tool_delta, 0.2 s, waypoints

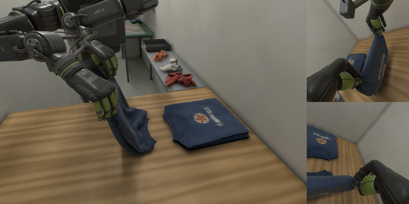R -127 295 326, 13 99 -5, 93 -14 -34, 0, tips 19 42 123, 23 57 127, 8 49 127, -12 47 121, -28 50 109. L -185 293 547, 14 99 -6, -89 15 44, 0, tips 14 -47 124, 16 -62 127, 4 -59 126, -12 -48 120, -28 -53 109. Base. Camera 547, 1 62 78, 100 -2 0

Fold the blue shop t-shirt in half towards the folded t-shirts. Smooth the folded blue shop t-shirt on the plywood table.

R501504493t500530484i496477490m497488494r500501500l500500500 L498496493t506467482i503525491m501512495r500500500 B500500500
